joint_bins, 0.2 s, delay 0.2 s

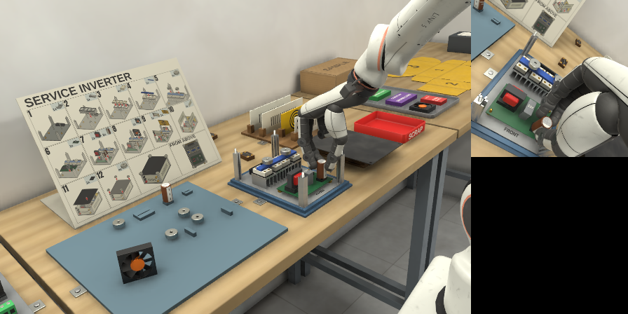R joints 39 -6 133 35 34 -74, 472 -207 61, 0 3 -100, 99 -11 0, 13, tips 21 45 176, 35 80 178, 8 79 178, -14 61 79, -31 59 72. Torso joints 445. Base. Camera 9 607 512, 60 -68 -42, -77 -63 -7

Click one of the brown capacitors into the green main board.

128 128 128 128 128 128 50 128 123 128 128 137 128 128 136 128 128 126 132 128 127 130 128 128 128 128
